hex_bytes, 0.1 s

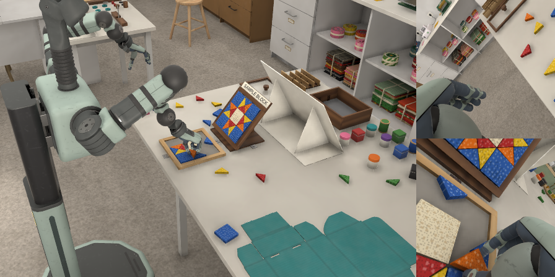R -55 1048 1405, 1 100 1, 100 -1 7, 10, tips 14 23 105, 13 55 105, 6 37 56, -9 35 50. L -307 878 1832, -1 100 0, -79 -1 -62, 81, tips 13 10 103, 18 -89 104, 3 -89 105, -11 -90 102. Base. Camera 1929, 0 57 82, 100 0 0

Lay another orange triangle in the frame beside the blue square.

800800800800800800E9E8007D78077F2825801800800800800800800800800800800800800000800800800800800800800800800800800800800800800
